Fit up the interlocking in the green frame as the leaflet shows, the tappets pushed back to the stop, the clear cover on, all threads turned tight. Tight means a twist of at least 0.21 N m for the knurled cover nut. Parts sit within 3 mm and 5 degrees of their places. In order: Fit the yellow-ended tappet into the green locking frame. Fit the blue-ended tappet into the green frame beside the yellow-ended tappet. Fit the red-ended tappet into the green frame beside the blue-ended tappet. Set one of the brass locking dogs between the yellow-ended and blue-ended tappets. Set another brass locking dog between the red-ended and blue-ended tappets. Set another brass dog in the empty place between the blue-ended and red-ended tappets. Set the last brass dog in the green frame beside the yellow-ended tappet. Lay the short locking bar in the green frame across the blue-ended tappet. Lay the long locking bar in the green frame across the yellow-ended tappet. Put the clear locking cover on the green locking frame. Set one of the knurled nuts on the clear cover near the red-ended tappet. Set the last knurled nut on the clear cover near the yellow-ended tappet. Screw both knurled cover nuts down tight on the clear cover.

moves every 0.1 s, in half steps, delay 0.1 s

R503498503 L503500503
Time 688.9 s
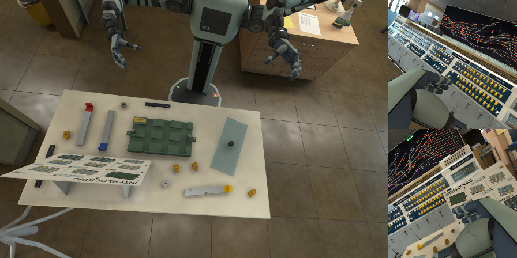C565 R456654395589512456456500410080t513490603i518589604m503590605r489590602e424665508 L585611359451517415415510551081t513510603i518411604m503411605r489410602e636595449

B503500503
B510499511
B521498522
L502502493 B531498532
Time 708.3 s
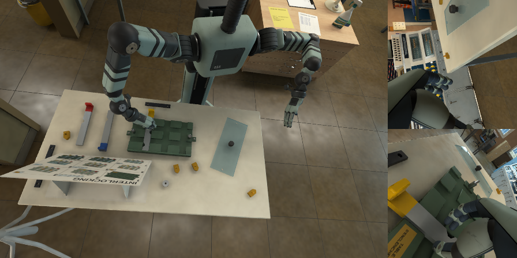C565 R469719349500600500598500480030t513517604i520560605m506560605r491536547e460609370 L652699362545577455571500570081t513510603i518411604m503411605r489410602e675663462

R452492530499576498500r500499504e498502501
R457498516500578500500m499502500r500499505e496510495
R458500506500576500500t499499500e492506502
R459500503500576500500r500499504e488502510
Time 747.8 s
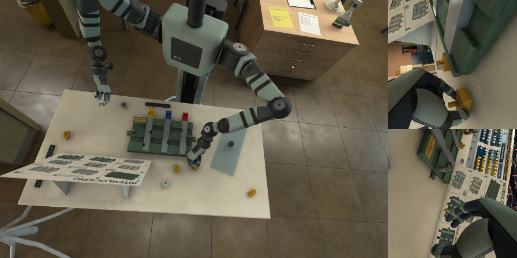C565 R414700368452577457567500425038t513514604i520564605m505565605r491534555e427598414 L530724303523577441592503539010t513476604i514444605m505463555r492466549e604647347

L444450557500560500500e523488516
L436460564500574498500e519490514
L436472562500578500500
L440486559500578500500r500499499
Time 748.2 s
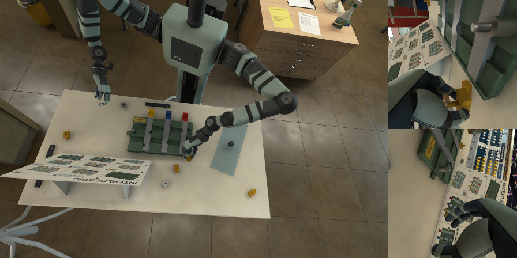C565 R414699369452577457567499425038t513514604i520564605m505565605r491534555e427598414 L518715314496577437600502496010t513476604i514444605m505462553r492465548e608644350

L445496553500578500500
L445500553502580498500
L445498551502580500500
L443498551502578500500e441492468
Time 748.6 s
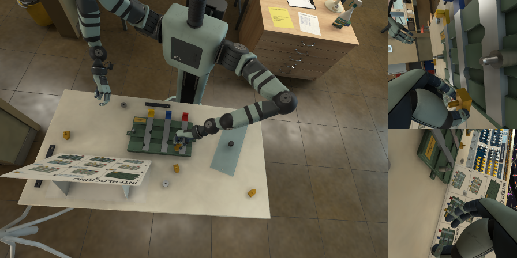C565 R414699369452577457567500425038t513514604i520564605m505565605r491534555e427598414 L507714324467578447586501449010t513476604i514444605m505462553r492464547e604642347

L443498551502578500500
L441500553502578500500
L439500550502578502500
L439508552502572502500
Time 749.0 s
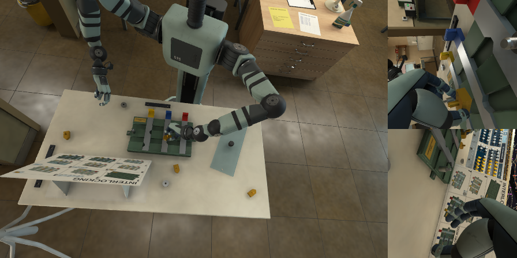C565 R414699369452577457567500425038t513514604i520564605m505565605r491534555e427598414 L492715337442578478538502407010t513476604i514444605m505462553r492464547e583639339

L443514551502562500500e377488484
L458520538500542500500e402492493
L476520522500524500500e436500498
L493514511500510500500t502488497r500499500e470506499
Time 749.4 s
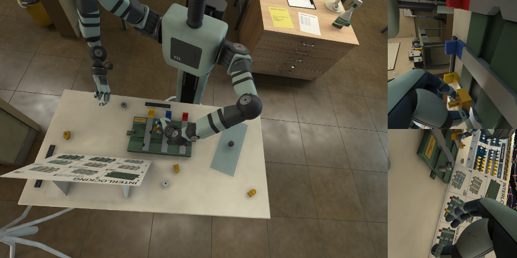C565 R414700369452577457566499425038t513514604i520564605m505565605r491534555e427598414 L482717346438578502501503400010t513476604i514444605m505462553r492464547e566638337

L502504504e488500501
hold
hold
L501502508502502502500
